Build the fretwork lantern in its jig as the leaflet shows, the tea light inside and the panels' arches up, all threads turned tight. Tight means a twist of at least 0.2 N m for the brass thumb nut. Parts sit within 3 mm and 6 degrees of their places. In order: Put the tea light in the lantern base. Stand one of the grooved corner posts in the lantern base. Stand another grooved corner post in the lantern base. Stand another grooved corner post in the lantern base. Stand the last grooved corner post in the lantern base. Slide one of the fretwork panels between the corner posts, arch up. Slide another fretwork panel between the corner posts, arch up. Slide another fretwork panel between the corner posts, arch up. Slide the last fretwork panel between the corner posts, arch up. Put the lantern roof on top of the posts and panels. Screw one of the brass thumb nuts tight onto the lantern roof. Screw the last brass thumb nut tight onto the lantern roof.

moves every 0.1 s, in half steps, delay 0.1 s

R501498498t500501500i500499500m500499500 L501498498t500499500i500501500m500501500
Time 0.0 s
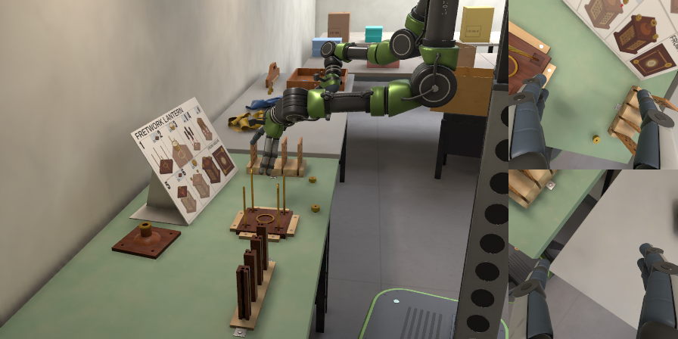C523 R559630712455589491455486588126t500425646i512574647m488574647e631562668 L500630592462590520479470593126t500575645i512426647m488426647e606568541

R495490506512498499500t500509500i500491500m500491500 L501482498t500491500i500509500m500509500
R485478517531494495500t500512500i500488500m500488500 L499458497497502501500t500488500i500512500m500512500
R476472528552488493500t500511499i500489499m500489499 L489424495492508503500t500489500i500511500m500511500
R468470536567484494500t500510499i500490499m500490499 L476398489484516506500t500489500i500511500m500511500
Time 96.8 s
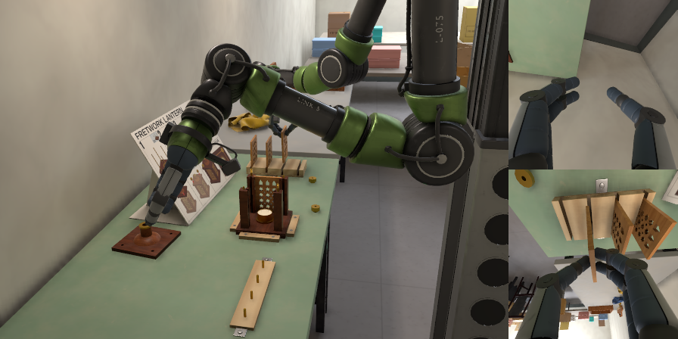C523 R521628647507592539402500520001t500490645i512508646m488508647e556561564 L457586419451587495496491400040t500529645i512472646m488472646e566567428

R478410391501442503500
R475418378499438502500
R475426374499438502500
R474432371499438502500
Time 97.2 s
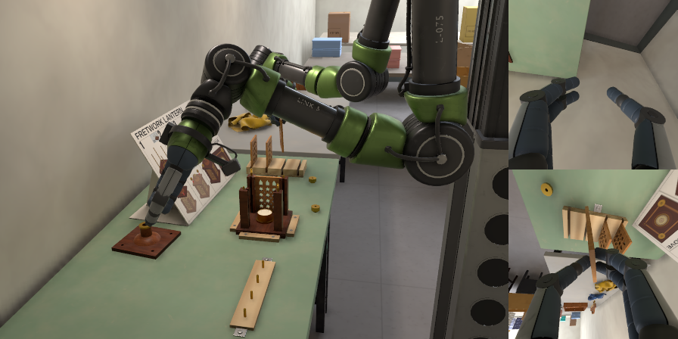C523 R517612628493592539401498486001t500490645i512508647m488508647e570567546 L457586419451587495496491400040t500529645i512472646m488472646e566567428

R477436370499440502500
R475438369499440502500
R475440369496442503500
R474444366496442503500
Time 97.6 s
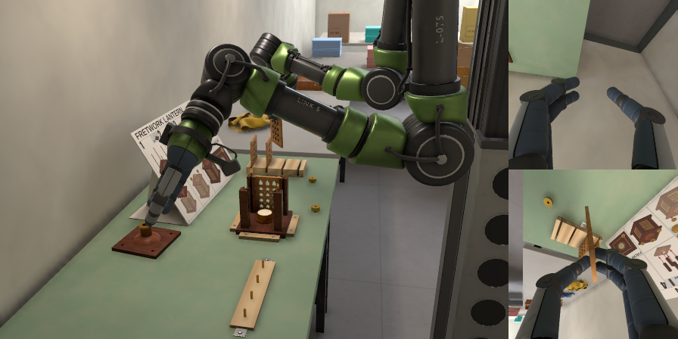C523 R513603609481592535409498458001t500490645i512508647m488508647e579568538 L457586419451587495496491400040t500529645i512472646m488472646e566567428

R475450365496444503500
R476458363497444501500
R474464362497446501500
R474474362497446501500
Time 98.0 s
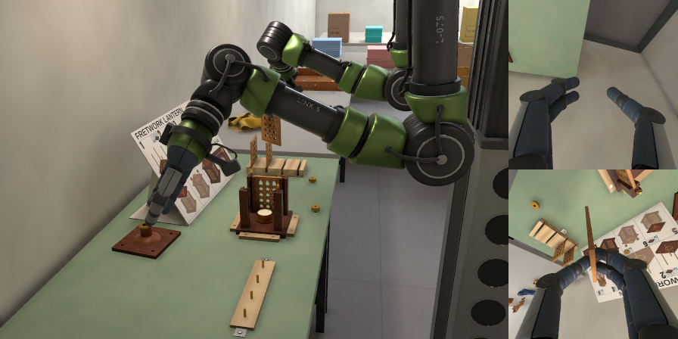C523 R508594587471592526427496431001t500490645i512508647m488508647e590568534 L457586419451587495496491400040t500529645i512472646m488472646e566567428

R473482359496446503500
R474494358496448503500
R474506358496450503500
R476526363496454500500
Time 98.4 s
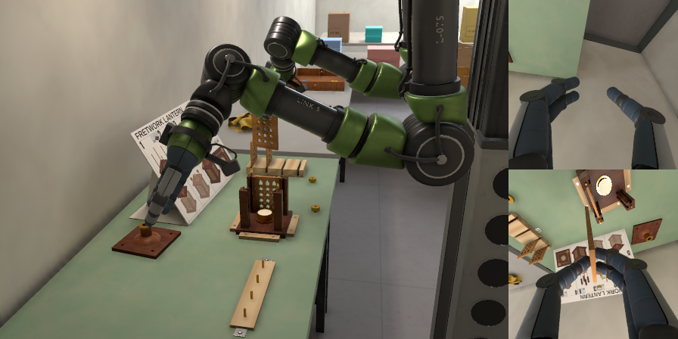C523 R503591564464592516451496413001t500490645i512508647m488508647e596567537 L457586419451587495496491400040t500529645i512472646m488472646e566567428

R479544375496458500500
R484558406497468501500
R490562440497480501500
R497546470497490501500
